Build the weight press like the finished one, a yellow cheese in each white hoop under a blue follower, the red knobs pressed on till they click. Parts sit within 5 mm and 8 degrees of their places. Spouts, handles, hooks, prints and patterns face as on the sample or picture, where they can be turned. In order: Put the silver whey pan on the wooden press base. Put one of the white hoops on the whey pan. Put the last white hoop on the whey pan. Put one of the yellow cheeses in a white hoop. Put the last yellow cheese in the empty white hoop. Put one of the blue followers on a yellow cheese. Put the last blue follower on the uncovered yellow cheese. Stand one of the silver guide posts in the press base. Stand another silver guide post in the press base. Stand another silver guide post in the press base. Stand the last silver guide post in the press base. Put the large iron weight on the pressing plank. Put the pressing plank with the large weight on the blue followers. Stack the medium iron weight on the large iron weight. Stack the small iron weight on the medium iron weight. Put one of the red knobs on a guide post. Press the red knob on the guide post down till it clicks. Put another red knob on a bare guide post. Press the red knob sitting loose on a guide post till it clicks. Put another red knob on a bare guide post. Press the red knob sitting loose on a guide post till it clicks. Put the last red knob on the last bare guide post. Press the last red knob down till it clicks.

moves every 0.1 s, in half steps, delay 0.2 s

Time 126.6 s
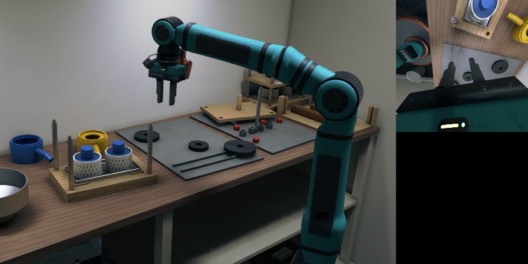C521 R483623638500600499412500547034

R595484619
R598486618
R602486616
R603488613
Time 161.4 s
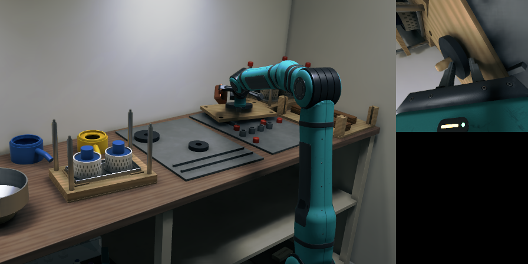C521 R556670774506574567494567426032

R498496476470500502500
R500488478468500502500
R499474484466500503500
R499454492462500503503
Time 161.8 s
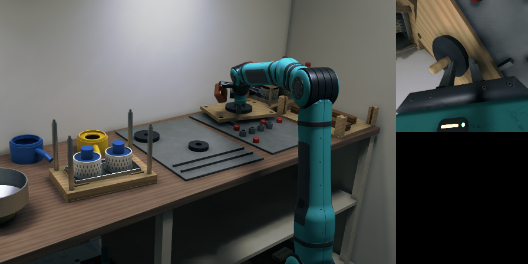C521 R555670771504584554493554416032

R500434504458500503500
R501426518456502503504
R504426532454502505500
R504442546456504505504
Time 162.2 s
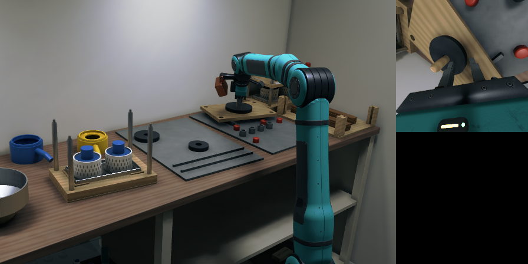C521 R555663770503593536493536407039

R505460558458504503500
R507476560464504503500
R507488552472504503500
R504492538480504502500
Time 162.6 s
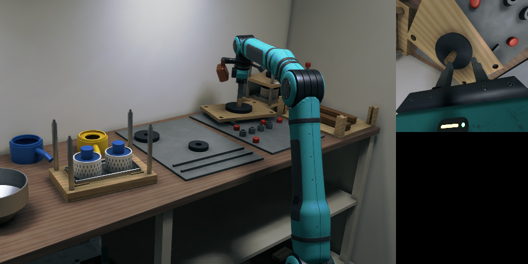C521 R555654778501599513491513401043

R503494526488504499500
R502496516492502499503
hold
hold
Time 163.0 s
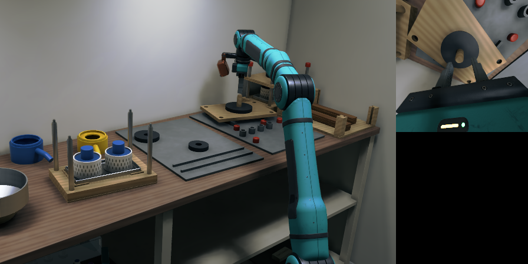C521 R556653784500600502489502401043

hold
hold
hold
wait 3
R500498496
